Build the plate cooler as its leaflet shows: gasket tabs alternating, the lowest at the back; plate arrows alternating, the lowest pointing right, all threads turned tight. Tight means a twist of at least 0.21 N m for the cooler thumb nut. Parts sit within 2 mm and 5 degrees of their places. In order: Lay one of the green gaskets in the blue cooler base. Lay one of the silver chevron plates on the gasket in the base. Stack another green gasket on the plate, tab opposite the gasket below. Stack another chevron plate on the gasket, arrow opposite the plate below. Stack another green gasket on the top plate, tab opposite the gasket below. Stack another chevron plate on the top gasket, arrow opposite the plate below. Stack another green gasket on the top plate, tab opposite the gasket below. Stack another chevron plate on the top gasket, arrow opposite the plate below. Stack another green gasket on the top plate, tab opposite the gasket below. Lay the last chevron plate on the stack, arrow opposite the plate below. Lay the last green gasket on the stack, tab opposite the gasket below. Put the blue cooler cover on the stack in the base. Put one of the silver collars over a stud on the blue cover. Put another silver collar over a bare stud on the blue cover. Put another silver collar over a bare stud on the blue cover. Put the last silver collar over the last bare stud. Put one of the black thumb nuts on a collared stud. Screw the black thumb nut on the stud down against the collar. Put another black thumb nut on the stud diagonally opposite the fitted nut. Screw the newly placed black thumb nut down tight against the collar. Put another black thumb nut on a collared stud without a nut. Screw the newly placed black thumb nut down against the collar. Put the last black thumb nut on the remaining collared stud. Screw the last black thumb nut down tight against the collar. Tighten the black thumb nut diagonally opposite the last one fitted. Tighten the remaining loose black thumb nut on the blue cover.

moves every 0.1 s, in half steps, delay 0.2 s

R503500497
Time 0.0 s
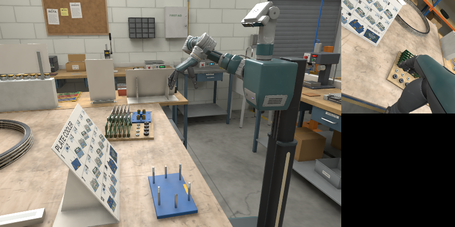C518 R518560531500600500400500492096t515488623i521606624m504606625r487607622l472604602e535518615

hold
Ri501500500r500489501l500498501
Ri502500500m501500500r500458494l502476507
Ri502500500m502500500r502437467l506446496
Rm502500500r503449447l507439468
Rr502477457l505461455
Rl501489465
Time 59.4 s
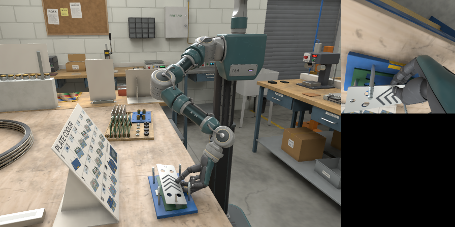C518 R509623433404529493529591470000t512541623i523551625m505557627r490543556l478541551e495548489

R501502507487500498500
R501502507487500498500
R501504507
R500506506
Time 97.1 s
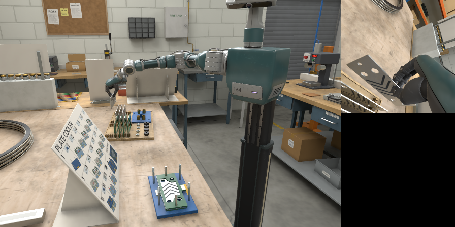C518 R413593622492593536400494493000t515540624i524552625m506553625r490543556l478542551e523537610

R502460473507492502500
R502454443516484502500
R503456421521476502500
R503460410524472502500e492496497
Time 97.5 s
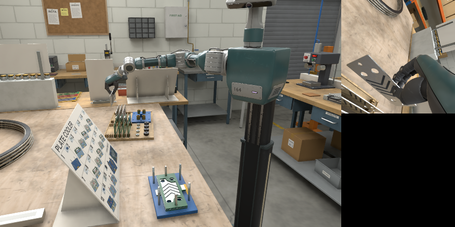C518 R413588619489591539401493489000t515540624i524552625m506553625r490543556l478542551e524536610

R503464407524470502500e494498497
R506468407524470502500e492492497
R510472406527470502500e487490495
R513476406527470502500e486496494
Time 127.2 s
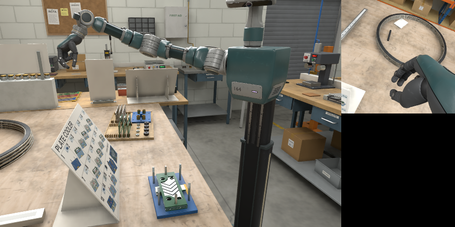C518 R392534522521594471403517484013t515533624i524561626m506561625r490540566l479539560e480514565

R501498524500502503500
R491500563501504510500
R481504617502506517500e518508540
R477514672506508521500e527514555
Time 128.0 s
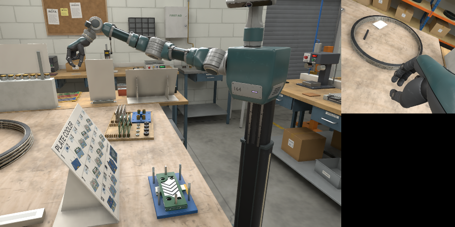C518 R386539563503597476400501492013t515533624i524561626m506561625r490540566l479539560e486519578

R549662720524510511500
R563680682522506506500e544588538
R569682638523502501500e533592521
R569688597520498498500e527596508
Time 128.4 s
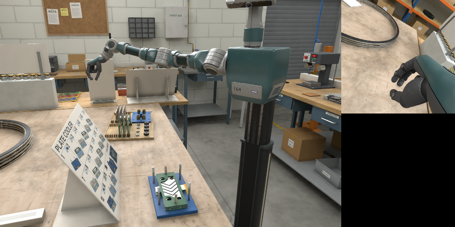C518 R392568612492599489400492498013t515533624i524561626m506561625r490540566l479539560e496532592

R563672564516496493500e521578496
R540600528511496498500
R527550508507498499500
hold
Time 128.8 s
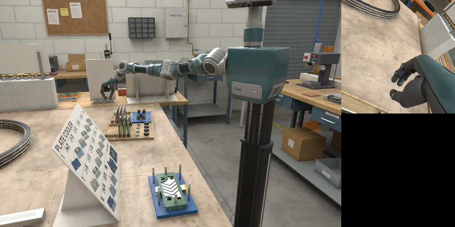C518 R403602631494600500400494495013t515533624i524561626m506561625r490540566l479539560e503550595

R509498495
hold
hold
hold
hold
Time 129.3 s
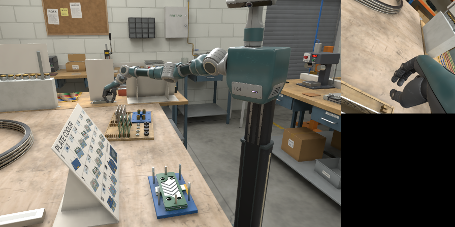C518 R405606632494600502400494494013t515533624i524561626m506561625r490540566l479539560e504553596

R509494492
R509494489
R509496492
hold
hold
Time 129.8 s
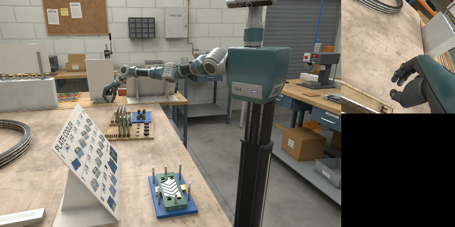C518 R405605631494600502400494494013t515533624i524561626m506561625r490540566l479539560e505553596

R509496492
R529498478
R552498465
R566498460
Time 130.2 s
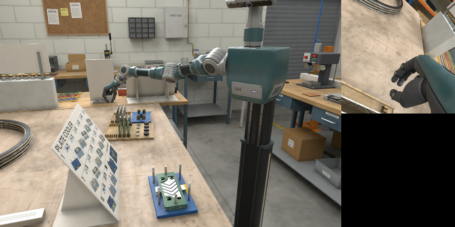C518 R405605630494600503400494494013t515533624i524561626m506561625r490540566l479539560e506554596

R562496461
R541498473
hold
R502500496
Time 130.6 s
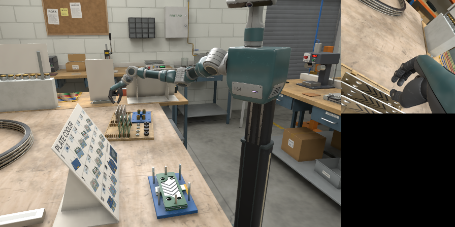C518 R418605623494600503400494495013t515533624i524561626m506561625r490540566l479539560e523561604

hold
hold
R504508496498500504500
R503520494497500506500
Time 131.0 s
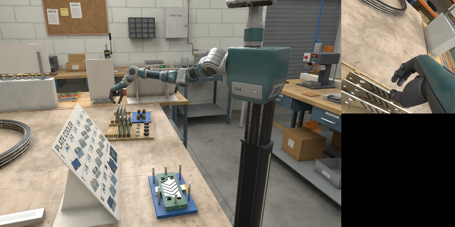C518 R418605623494600502400494494013t515533624i524561626m506561625r490540566l479539560e525562604

R503530494498498504500
R499530496
R501534499
R501532499
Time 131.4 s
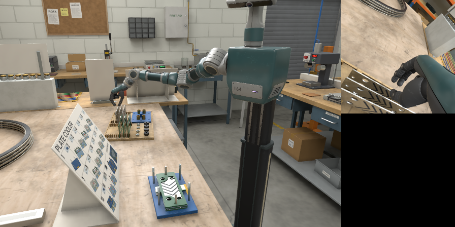C518 R418610622491600501401491493013t515533624i524561626m506561625r490540566l479539560e526564604

R503526497
R503518497
R504512499500502500500
Rt500497501
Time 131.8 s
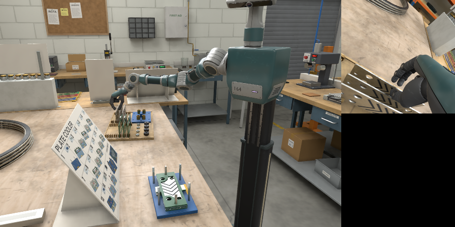C518 R418616622491600501401491493011t515534624i524561626m506561625r490540566l479539560e525566603

hold
Rt500498501i500497500m500497500
Rt500503501i500494500m500495500
Rm500495500
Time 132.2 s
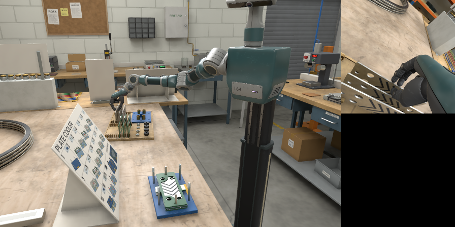C518 R418617622491600501401491494009t515536624i524561626m506561625r490540566l479539560e525567602

Rt500504500i500494500m500494500
Rt500505500i500494500m500494500
R502498496500500497500t500504499i499498499m500498499
R503496497500500494500t501511496i498496497m499497497r500500498l500501498
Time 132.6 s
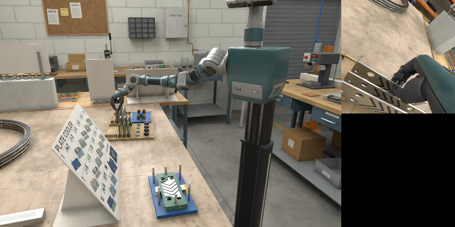C518 R418617622491600501401491494000t515539625i524554626m507555626r490540566l479539560e525567602

R503484497t502517493i498494497m499495496r500500497l501500497
R502466496t502517493i498492497m499493496r500500497l501501497
R503442494i498491497m500492496r500500497l501501497
R504424496i498491496r500500497
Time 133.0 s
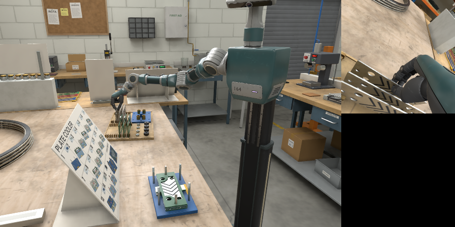C518 R418615622494600501400494494000t515542624i524554626m506555625r490540564l479539558e525566603

R502410496500498500500r500500497l500500498
R502408496m499492496r500500497l500500498e486472505
R502436496
R502472496i498492497r500501497l500501498
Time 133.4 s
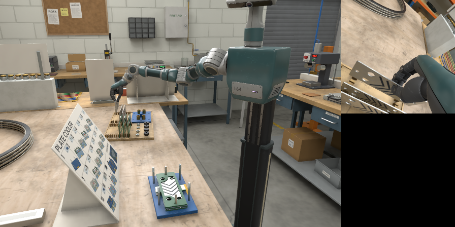C518 R418600622493600501400494494000t515542624i524553625m507554625r490540560l479540555e525561605

hold
hold
Rr500501499l500501498
hold
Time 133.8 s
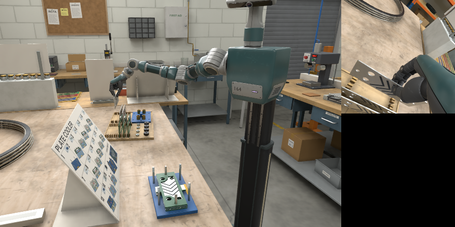C518 R418594622494600501400494494000t515542624i524554625m507554625r490541557l478541552e524559606

R501498499
R500500500r499501499
R497500500
hold
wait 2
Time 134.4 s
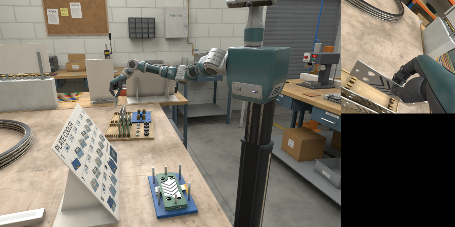C518 R418594622494600501400494494000t515542624i523554625m507554625r490542556l478542551e524558606

R506484492501500499500
R509470480502500496500
R517472451502500490500
R528486422502498482500
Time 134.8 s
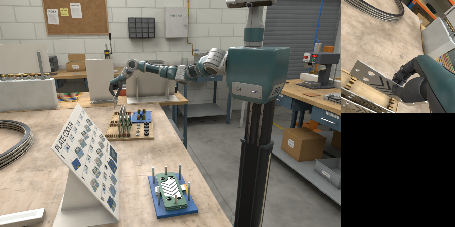C518 R418594622494600501400494494000t515542624i523554625m507554625r490542556l478542551e524558606

R536496401504498477500e500492503
R539498395505498476500e496490501
R539500392502498476500e489486500
R539500392502498476500e482482498
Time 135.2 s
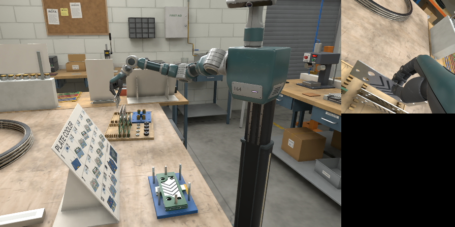C518 R424590606507600504400507493000t515542624i523554625m507554625r490542556l478542551e526556607

R539500392502498476500e476482495
R539500392504498477500e472480493
R539500392504498477500e466478490
R540500391504498477500e459476486
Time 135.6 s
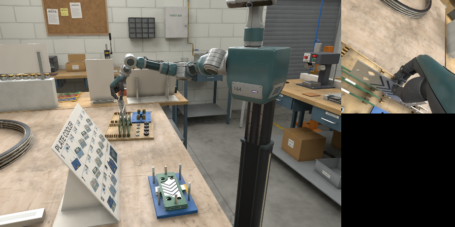C518 R432590587521598506403521493000t515542624i523554625m507554625r490542556l478542551e523553607

R540500391501498477500e454470483
R540502394502500479500e450470479
R540502394502500479500e446466474
R540502394502498479500e444464470
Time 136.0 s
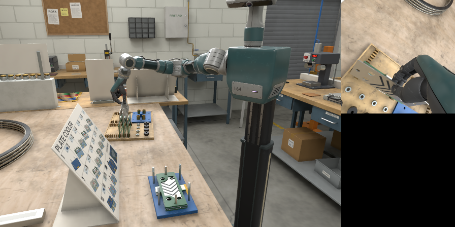C518 R440590565535593509407536493000t515542624i523554625m507554625r490542556l478542551e516548605

R542502392502498479500e443462466
R542502392502498479500
R542502392503498480500
R542504395502498482500
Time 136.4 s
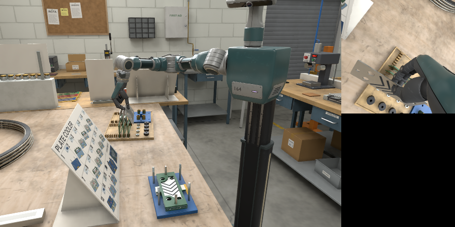C518 R449591544549587512413549493000t515542624i523554625m507554625r490542556l478542551e505541599

R542506395501500480500
R543506397501500480500
R543506394502500479500
R543508394502498479500
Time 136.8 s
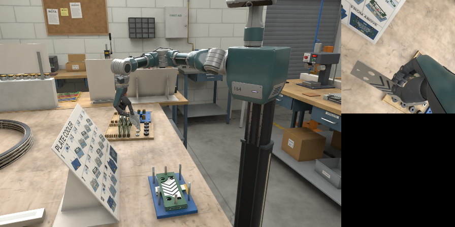C518 R457591522560579514421561494000t515542624i523554625m507554625r490542556l478542551e492530587

R543510394502498482500
R544510395502498482500
R543510397501500480500
R543512397502500479500
